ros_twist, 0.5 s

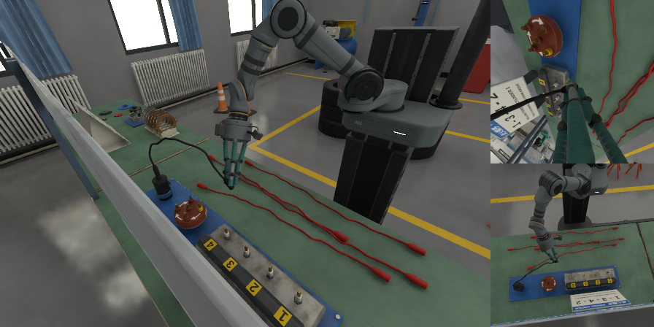R 591 -235 149, 49 24 -84, -55 -66 -51, 20. Base. Camera 938 231 619, -55 -61 -57, -71 70 -7

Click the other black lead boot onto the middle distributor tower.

twist: {linear: {x: 0.133, y: -0.112, z: 0.044}, angular: {x: -0.52, y: -0.43, z: 0.21}}
gripper: {position: 0.000}
cmd_vel: {linear: {x: 0.000, y: 0.000}, angular: {z: 0.000}}
